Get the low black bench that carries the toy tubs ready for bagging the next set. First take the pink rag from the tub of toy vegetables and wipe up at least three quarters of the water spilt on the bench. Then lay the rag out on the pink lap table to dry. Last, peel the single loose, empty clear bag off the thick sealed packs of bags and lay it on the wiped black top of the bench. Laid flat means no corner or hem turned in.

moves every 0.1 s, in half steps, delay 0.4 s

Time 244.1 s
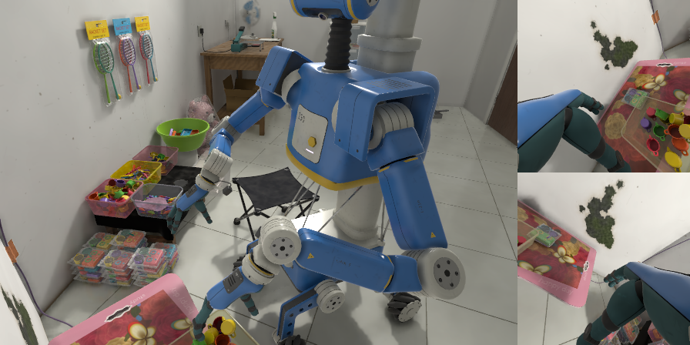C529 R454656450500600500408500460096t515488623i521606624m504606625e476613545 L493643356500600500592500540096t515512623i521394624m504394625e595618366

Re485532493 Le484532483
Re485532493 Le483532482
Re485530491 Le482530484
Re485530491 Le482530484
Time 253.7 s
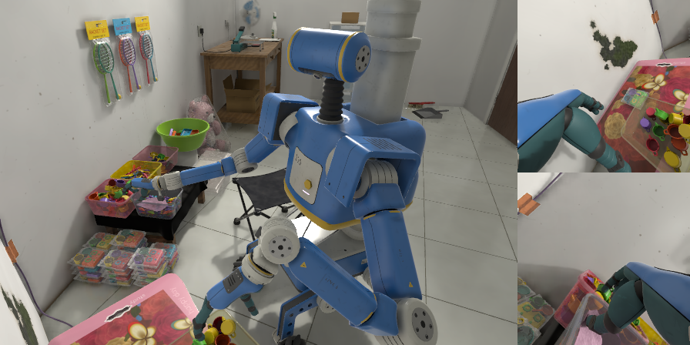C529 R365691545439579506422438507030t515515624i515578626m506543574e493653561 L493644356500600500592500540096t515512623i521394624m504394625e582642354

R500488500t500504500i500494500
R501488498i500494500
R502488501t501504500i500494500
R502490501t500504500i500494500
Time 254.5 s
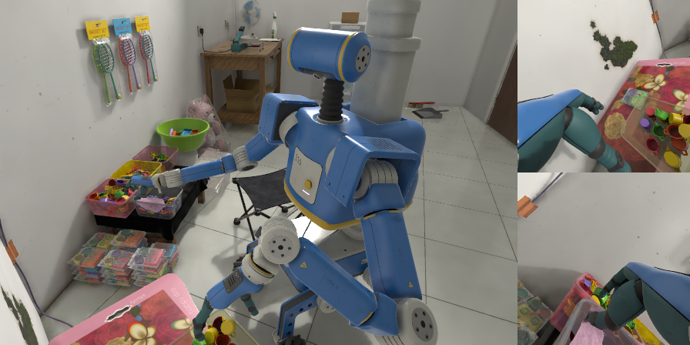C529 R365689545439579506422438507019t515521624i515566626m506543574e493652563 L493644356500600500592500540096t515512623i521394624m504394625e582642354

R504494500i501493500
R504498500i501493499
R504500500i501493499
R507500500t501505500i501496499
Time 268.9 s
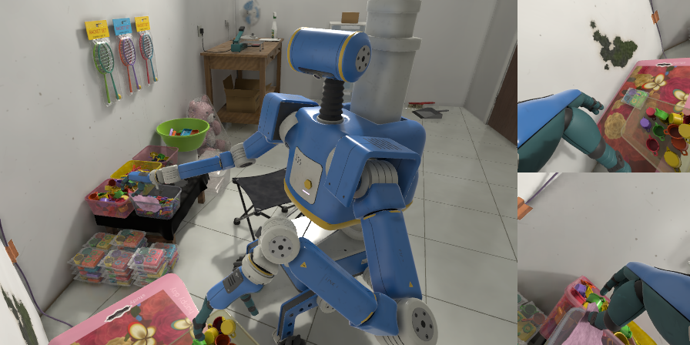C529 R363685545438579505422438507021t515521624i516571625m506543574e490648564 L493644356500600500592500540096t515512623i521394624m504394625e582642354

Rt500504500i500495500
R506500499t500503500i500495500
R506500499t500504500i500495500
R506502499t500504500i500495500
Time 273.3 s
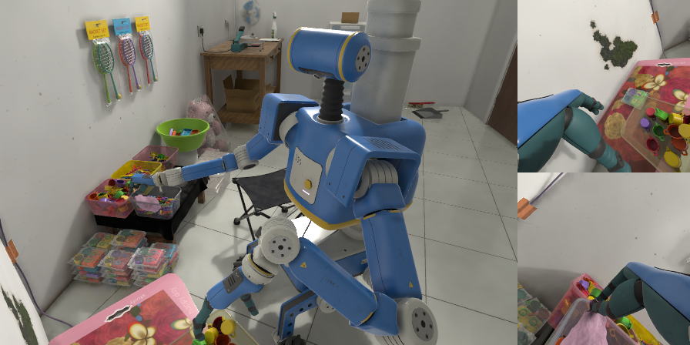C529 R366687545438579505422438507000t515537625i517551625m506545563e494651564 L493644356500600500592500540096t515512623i521394624m504394625e582642354

hold
hold
hold
hold
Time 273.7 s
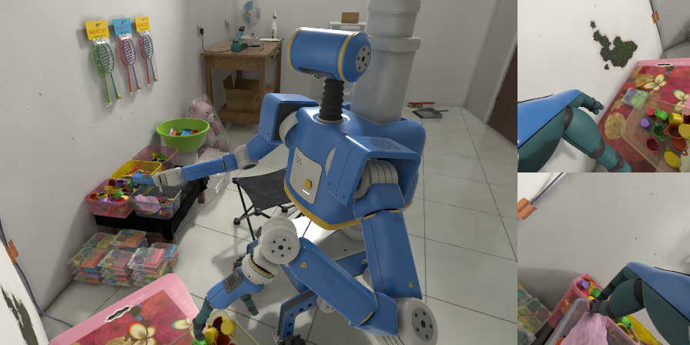C529 R366687545438579505422438507000t515537625i517551625m506545563e494651564 L493644356500600500592500540096t515512623i521394624m504394625e582642354

hold
hold
hold
hold
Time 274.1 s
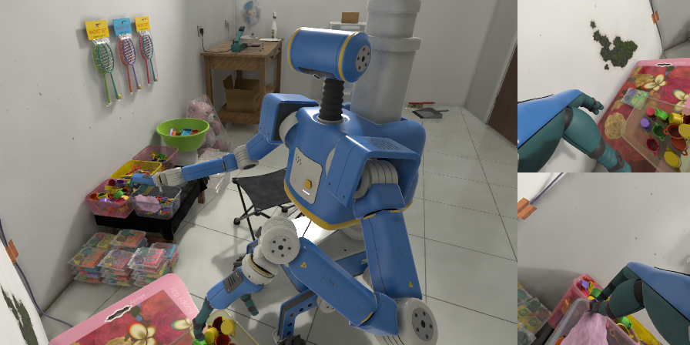C529 R366687545438579505422438507000t515537625i517551625m506545563e494651564 L493644356500600500592500540096t515512623i521394624m504394625e582642354

hold
hold
hold
hold
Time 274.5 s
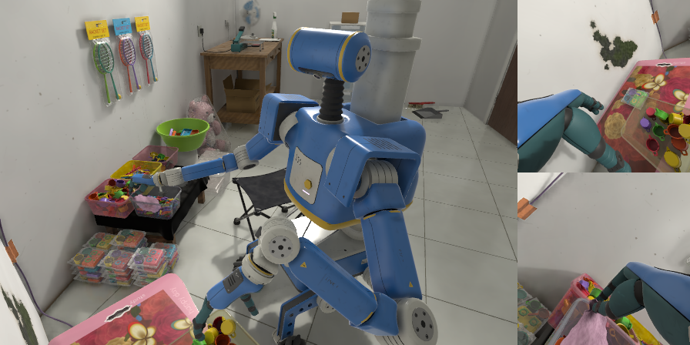C529 R366687545438579505422438507000t515537625i517551625m506545563e494651564 L493644356500600500592500540096t515512623i521394624m504394625e582642354

hold
hold
hold
R507482500
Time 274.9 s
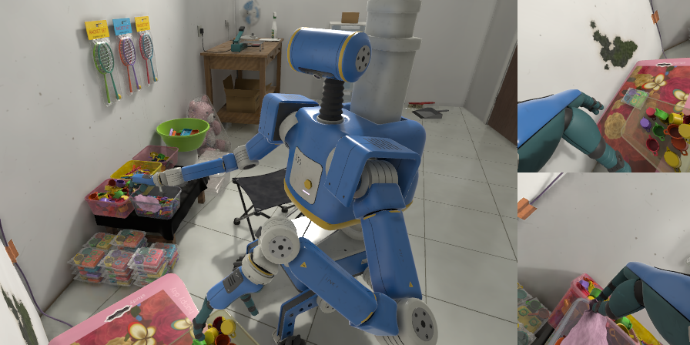C529 R366687545438579505422438507000t515537625i517551625m506545563e494651564 L493644356500600500592500540096t515512623i521394624m504394625e582642354

R513464498
R517452499
R520450498
R530446497
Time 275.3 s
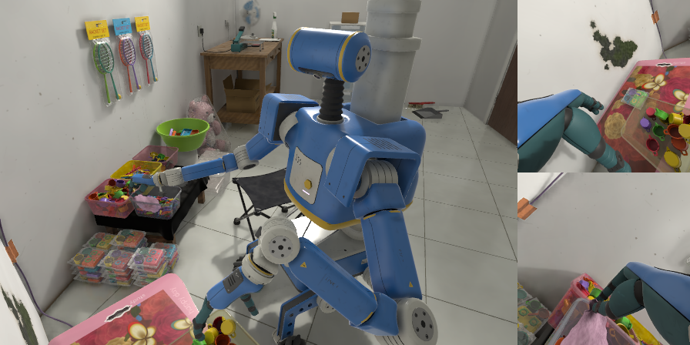C529 R366687545438579505422438507000t515537625i517551625m506545563e494651564 L493644356500600500592500540096t515512623i521394624m504394625e582642354

R537438497e519468545
R543436496
R544434494
R543432496
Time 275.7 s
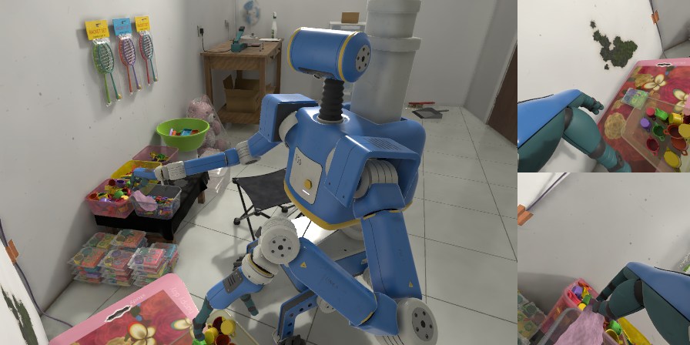C529 R370678545438579505422438507000t515537625i517551625m506545563e496648570 L493644356500600500592500540096t515512623i521394624m504394625e582642354

R540428496
R534426498
R528428496e506454532
R521442497
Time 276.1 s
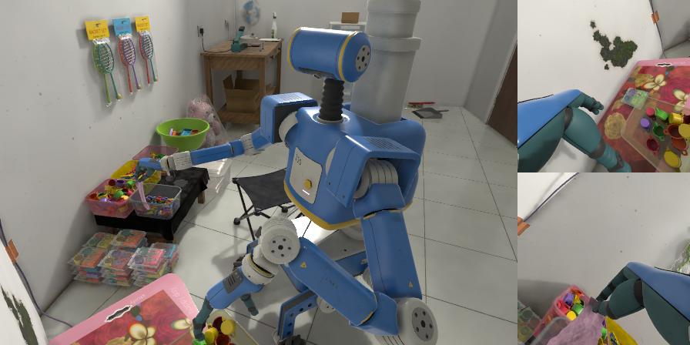C529 R378666544438579505422438507000t515537625i517551625m506545563e500642579 L493644356500600500592500540096t515512623i521394624m504394625e582642354

R515458498
R507480500
hold
R500496500
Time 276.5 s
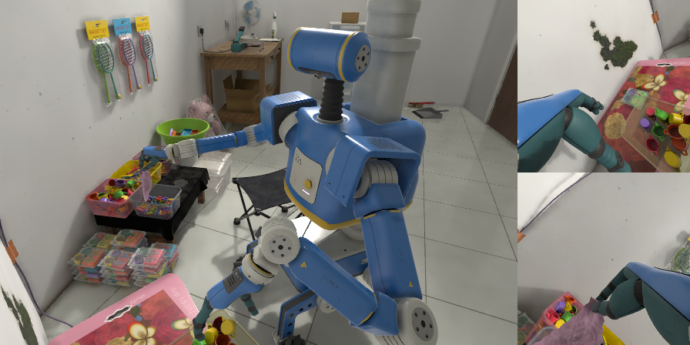C529 R385652543438578505422438507000t515537625i517551625m506545563e503634586 L493643356500600500592500540096t515512623i521394624m504394625e582642354

hold
hold
hold
hold
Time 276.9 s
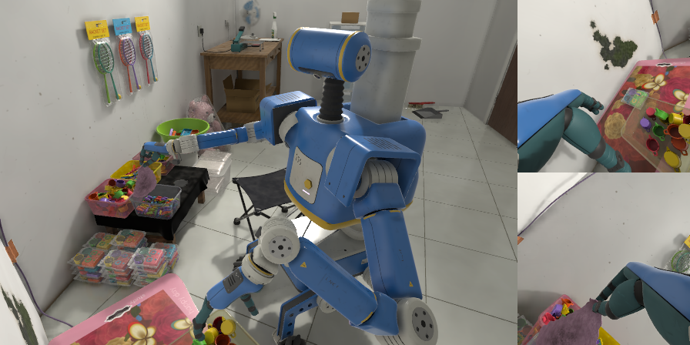C529 R386648543438579505422438507000t515537625i517551625m506545563e504631588 L493644356500600500592500540096t515512623i521394624m504394625e582642354

hold
hold
hold
hold
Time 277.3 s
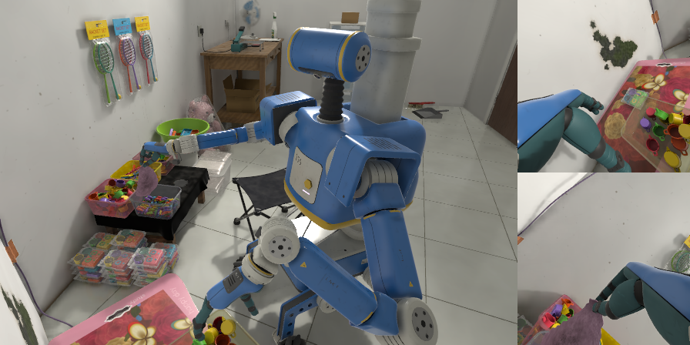C529 R386648543438579505422438507000t515537625i517551625m506545563e504631588 L493644356500600500592500540096t515512623i521394624m504394625e582642354

hold
hold
hold
hold
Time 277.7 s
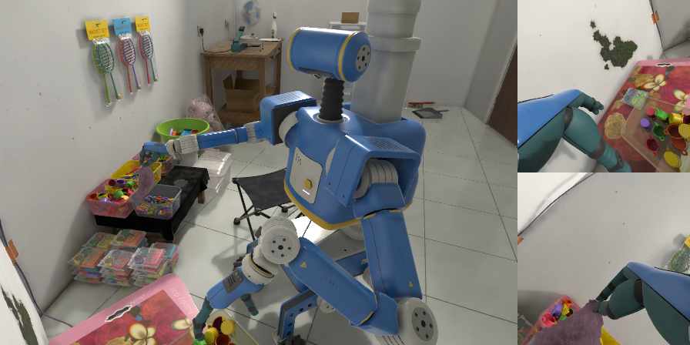C529 R386648543438579505422438507000t515537625i517551625m506545563e504631588 L493644356500600500592500540096t515512623i521394624m504394625e582642354

hold
hold
hold
hold
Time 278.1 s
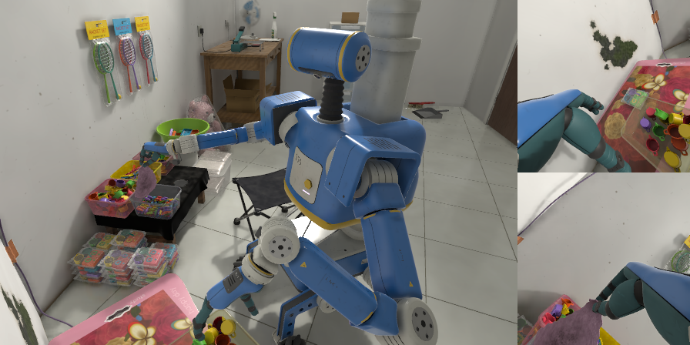C529 R386648543438579505422438507000t515537625i517551625m506545563e504631588 L493644356500600500592500540096t515512623i521394624m504394625e582642354

hold
hold
hold
hold
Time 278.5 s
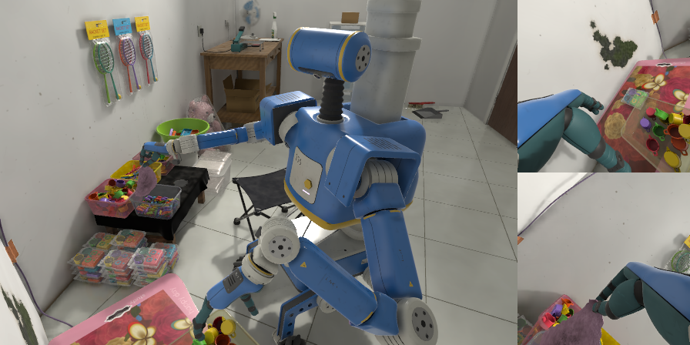C529 R386648543438579505422438507000t515537625i517551625m506545563e504631588 L493644356500600500592500540096t515512623i521394624m504394625e582642354

hold
hold
hold
hold
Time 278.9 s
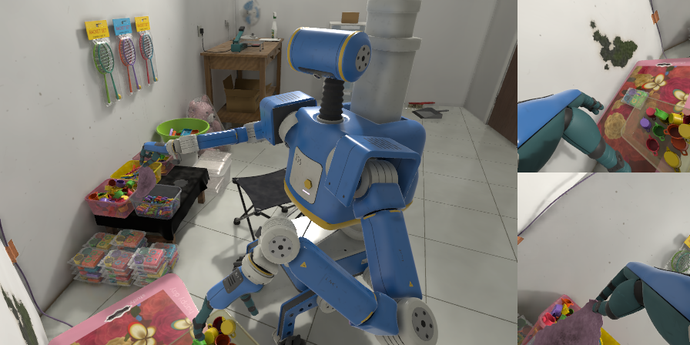C529 R386648543438579505422438507000t515537625i517551625m506545563e504631588 L493644356500600500592500540096t515512623i521394624m504394625e582642354

hold
hold
hold
hold
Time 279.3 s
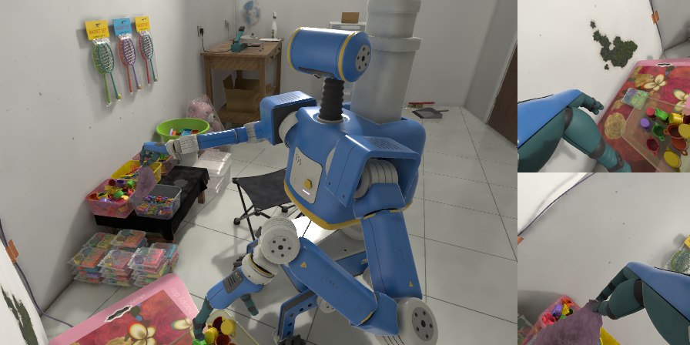C529 R386648543438579505422438507000t515537625i517551625m506545563e504631588 L493644356500600500592500540096t515512623i521394624m504394625e582642354

hold
hold
hold
hold
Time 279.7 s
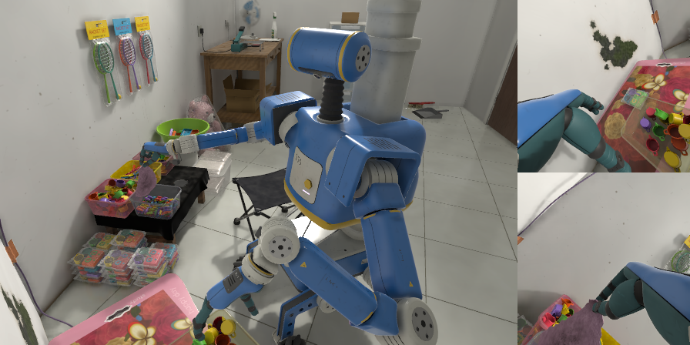C529 R386648543438579505422438507000t515537625i517551625m506545563e504631588 L493644356500600500592500540096t515512623i521394624m504394625e582642354

hold
hold
hold
hold
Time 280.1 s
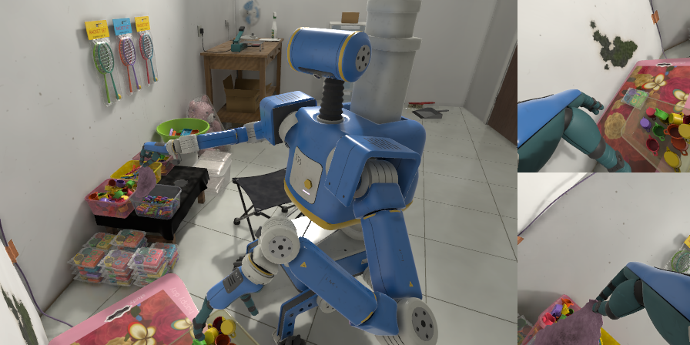C529 R386648543438579505422438507000t515537625i517551625m506545563e504631588 L493644356500600500592500540096t515512623i521394624m504394625e582642354

hold
hold
hold
hold
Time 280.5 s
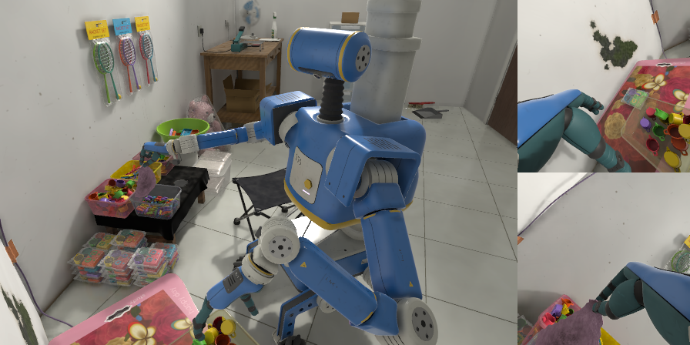C529 R386648543438579505422438507000t515537625i517551625m506545563e504631588 L493644356500600500592500540096t515512623i521394624m504394625e582642354

hold
hold
R508496521
R514496546
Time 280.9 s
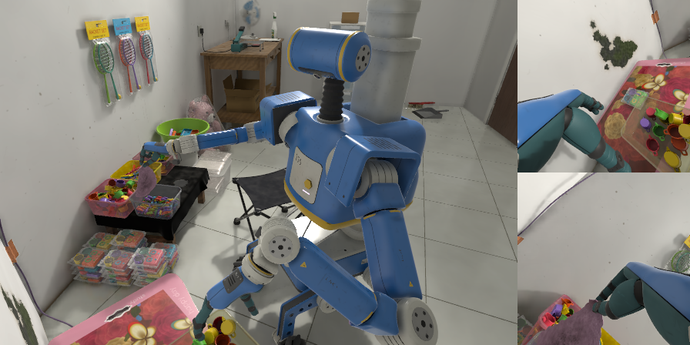C529 R386648543438579505422438507000t515537625i517551625m506545563e504631588 L493644356500600500592500540096t515512623i521394624m504394625e582642354

R520496574
R525498593
R530498608
R530498615
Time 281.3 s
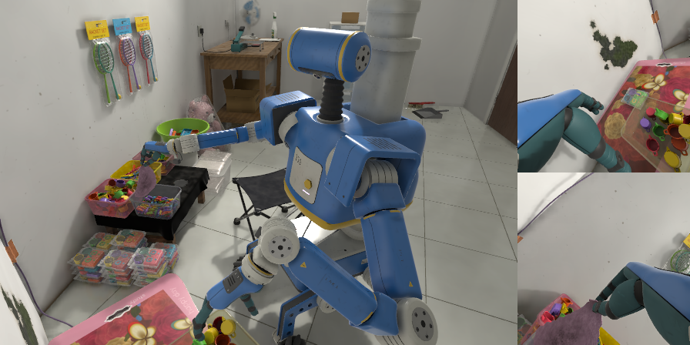C529 R387648546438579505422438507000t515537625i517551625m506545563e504630588 L493644356500600500592500540096t515512623i521394624m504394625e582642354

R528498614e556458528
R527502616e547460522
R519512613501510503500e535494508
R510526610501520506500
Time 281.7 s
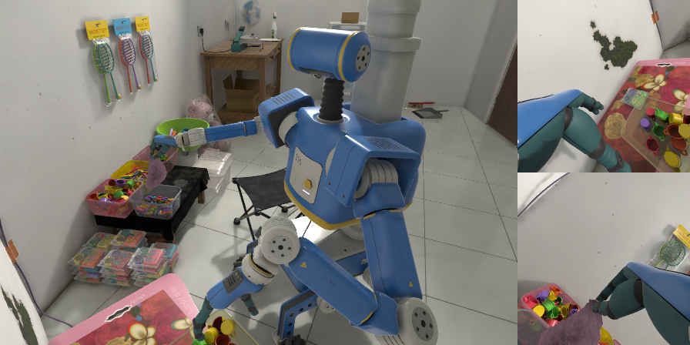C529 R392648565438579505422438507000t515537625i517551625m506545563e515624595 L493644356500600500592500540096t515512623i521394624m504394625e582642354

R499538608502528508500
R494542605504532509500
R492546601504534509500
R492548601505534508500
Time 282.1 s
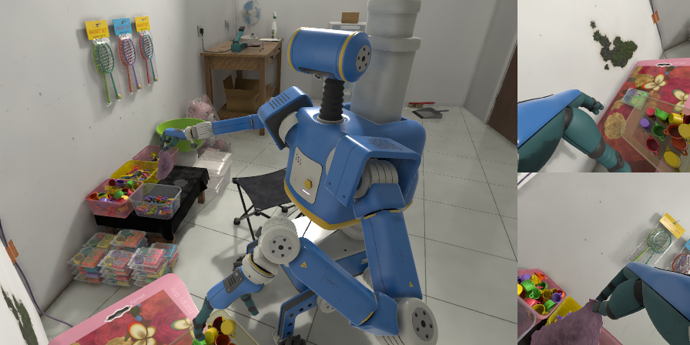C529 R396650588438578508423437510000t515537625i517551625m506545563e525618599 L493644356500600500592500540096t515512623i521394624m504394625e582642354

R491552598505532508500
R489560590505528508500
R490574562502518504500
R493584531498508499500
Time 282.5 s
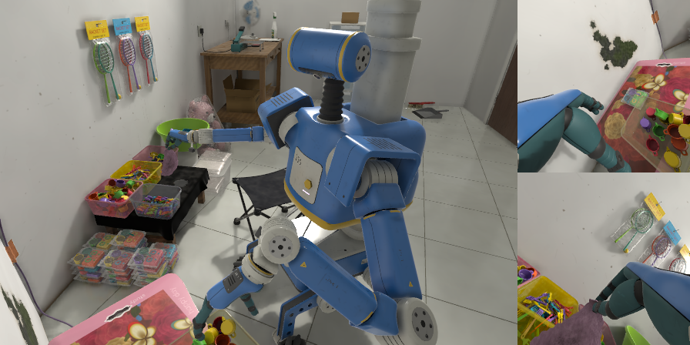C529 R394659610437574522430433525000t515537625i517551625m506545563e525633593 L493643356500600500592500540096t515512623i521394624m504394625e582642354

R508580495495502492500e487522475
R522570469492500486500e514508497
R532558456492500483500e531502507
R535558451491500485500e530506505
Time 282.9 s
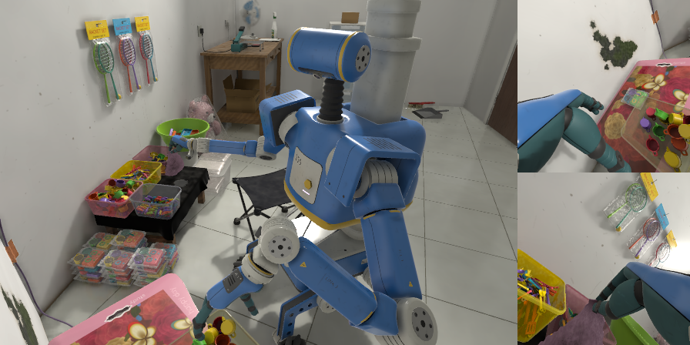C529 R392673626439572534437430534000t515537625i517550625m506545563e517647581 L493644356500600500592500540096t515512623i521394624m504394625e582642354

R534554453491500485500e529504502
R533550455491500485500e525504501
R532542456492500486500e522504502
R531540458494500487500e522504502
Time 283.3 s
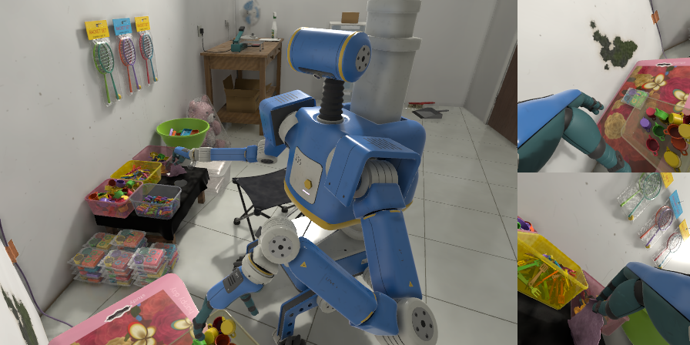C529 R396688620446579530431438538000t515537625i517550625m506545563e518651578 L493644356500600500592500540096t515512623i521394624m504394625e582642354

R531538458493500489500
R529536457491500488500
R530530460493500489500
R526522462495500490500
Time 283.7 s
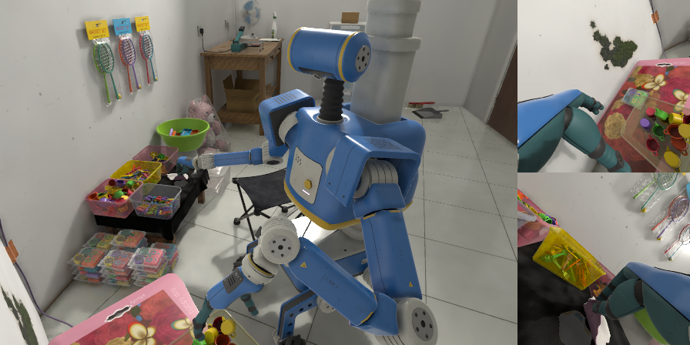C529 R403699611454585526426447541000t515537625i517551625m506545563e523652578 L493644356500600500592500540096t515512623i521394624m504394625e582642354

R522514472
R515506479
R513502482498500499500
R513500482
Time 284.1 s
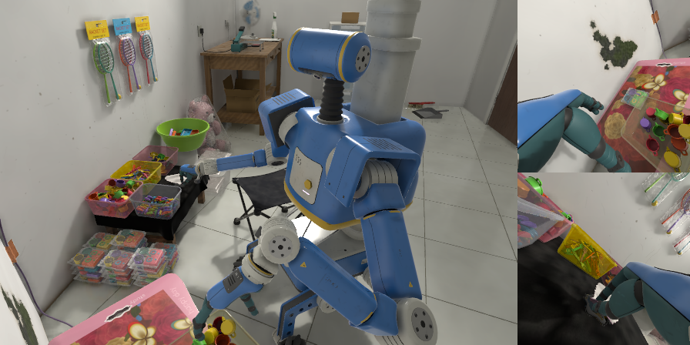C529 R410707602462590521421457544000t515537625i517551625m506545563e529653578 L493644356500600500592500540096t515512623i521394624m504394625e582642354

R513498482
R513498482
R513498482
R513498482
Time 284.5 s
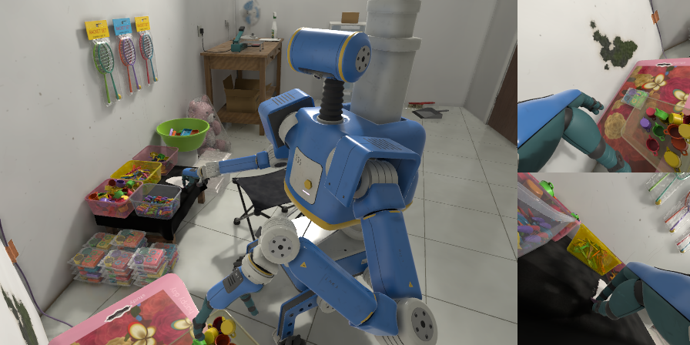C529 R413709598463591520421458544000t515537625i517551625m506545563e531654577 L493644356500600500592500540096t515512623i521394624m504394625e582642354

R513498482
R513496482
R515498483e513500498
R513498482
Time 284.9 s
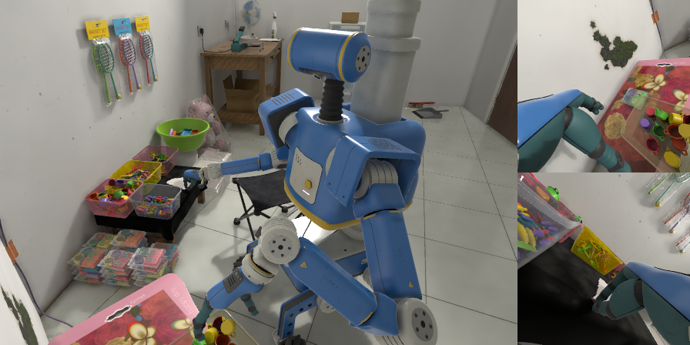C529 R416709594463591520421458544000t515537625i517551625m506545563e534656575 L493644356500600500592500540096t515512623i521394624m504394625e582642354

R513498482
R513496482
R513498482
R513498482
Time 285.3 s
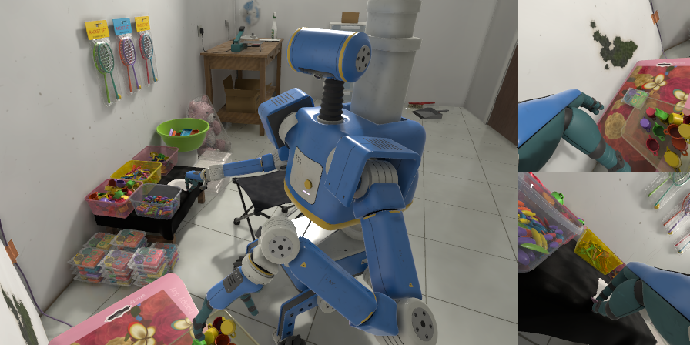C529 R418709591463591520421458544000t515537625i517551625m506545563e537656574 L493643356500600500592500540096t515512623i521394624m504394625e582642354

R513498482
R513496482
R514498481
R513498482
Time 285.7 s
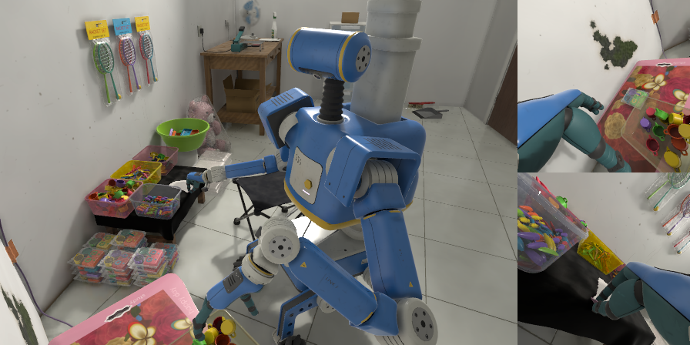C529 R421709587463591520421458544000t515537625i517551625m506545563e539657573 L493644356500600500592500540096t515512623i521394624m504394625e582642354

hold
hold
hold
hold
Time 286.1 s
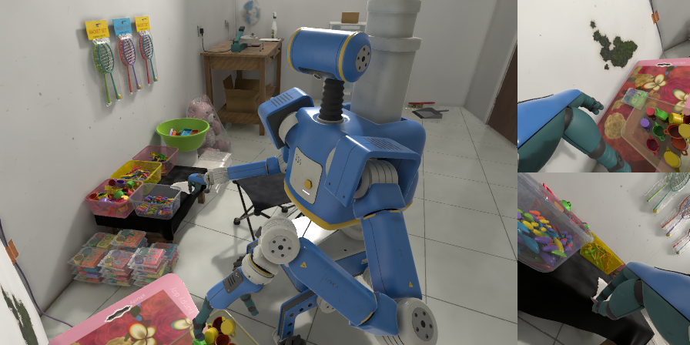C529 R424709584463591520421458544000t515537625i517551625m506545563e542658571 L493644356500600500592500540096t515512623i521394624m504394625e582642354

R501478498
R501454498
R502426501e504470535
R502408501e503462544
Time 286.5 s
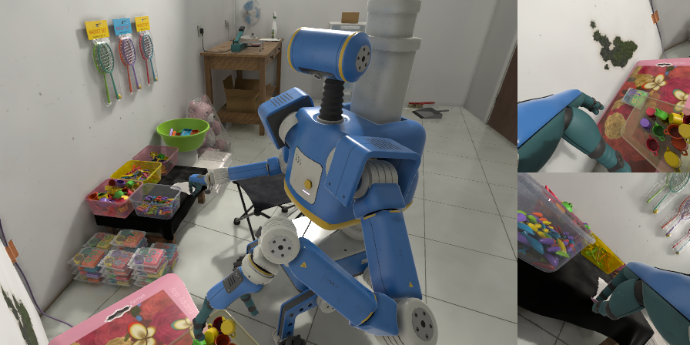C529 R424709583463591520421458544000t515537625i517551625m506545563e543659571 L493644356500600500592500540096t515512623i521394624m504394625e582642354

R500396500e500458545
R500390496e495460542
R502388489e493460538
R503388480e487464532
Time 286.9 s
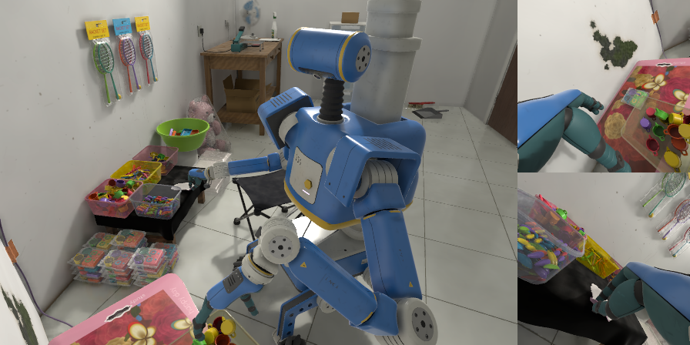C529 R424699583463591520421458544000t515537625i517551625m506545563e544656574 L493644356500600500592500540096t515512623i521394624m504394625e582642354

R502390471e480470528
R503394464e474474524
R504400455e465480518
R503410453e460482515
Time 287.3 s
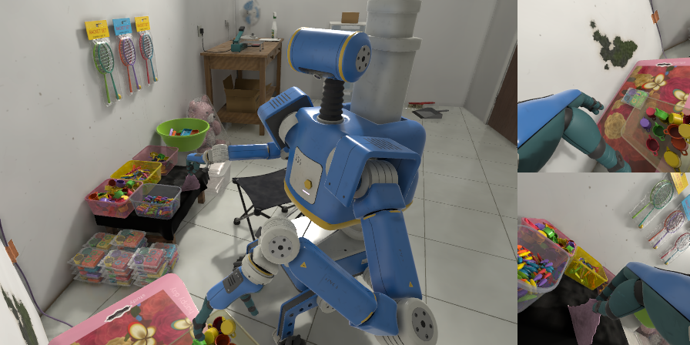C529 R425677582463591520421458544000t515537625i517550625m506545563e543648583 L493644356500600500592500540096t515512623i521394624m504394625e582642354

R501432453501494498500
R500452458499488497500
R498466461499478494500
R496476460498470492500
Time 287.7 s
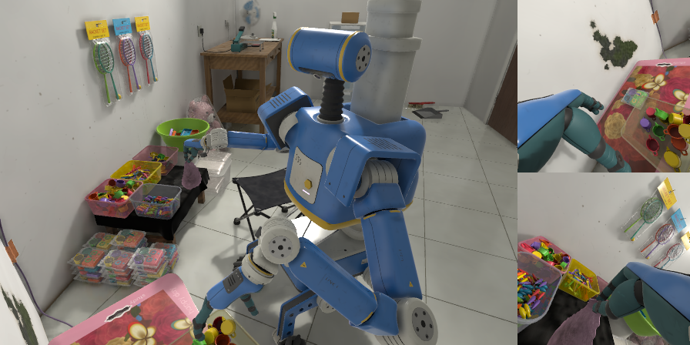C529 R425657574463591520421458544000t515537625i517550625m506545563e538642587 L493644356500600500592500540096t515512623i521394624m504394625e582642354

R495484459497466489500t502516494
R496488457497464489500
R495492455497464489500
R495494455499464490500
